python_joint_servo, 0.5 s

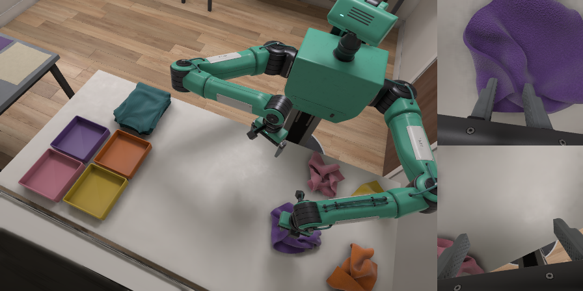R joints 100 42 -79 123 -74 100 -76, 439 -146 213, 0 0 -100, -35 -94 0, 110. L joints 94 19 -100 80 95 -82 -115, 659 54 57, 0 -1 -100, -9 100 -1, 33. Torso joints 512. Base. Camera 977 -132 1049, -47 -17 -86, -41 91 4
right.servo_j([1.749, 0.734, -1.380, 2.152, -1.286, 1.753, -1.329])
right.gripper.move(0.110)
left.servo_j([1.646, 0.337, -1.749, 1.398, 1.666, -1.423, -2.003])
left.gripper.move(0.033)
torso.move(0.512)
base.move(0.000, 0.000, 0.000)

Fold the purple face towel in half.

left.servo_j([1.635, 0.335, -1.752, 1.397, 1.655, -1.415, -2.016])
